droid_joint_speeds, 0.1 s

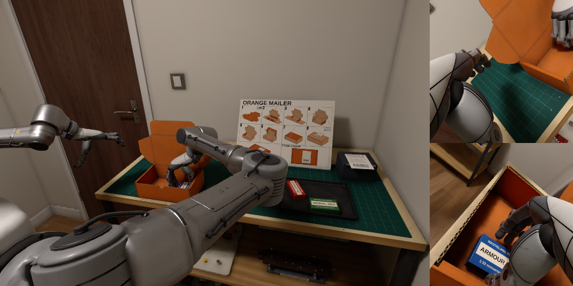R joints 72 41 -64 87 102 -61 -38, 678 -45 883, 0 0 -100, -2 100 0, 53, tips 13 15 134, 25 85 135, 7 85 135, -11 86 132. L joints 66 78 -60 132 59 -62 56, 606 233 1015, 7 -1 -100, -93 36 -7, 104, tips 6 39 115, 25 -142 112, 6 -143 112, -12 -143 109. Torso joints 664. Base. Camera -43 -444 1419, 86 30 -41, 29 -95 -7

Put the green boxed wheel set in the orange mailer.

[0.32, 0.16, 0.03, 0.10, 0.26, -0.15, 0.14, 0.49, 0.000, 0.000, 0.000, 0.000, 0.000, 0.000, 0.000, 0.000, 0.000, 0.000, 0.000, 0.000, 0.00, -0.01, 0.00, -0.01, 0.00, 0.00, 0.00, 0.00, 0.000, 0.000, 0.000, 0.000, 0.000, 0.000, 0.000, 0.000, 0.000, 0.000, 0.000, 0.000, 0.000, 0.000, 0.000, 0.00]
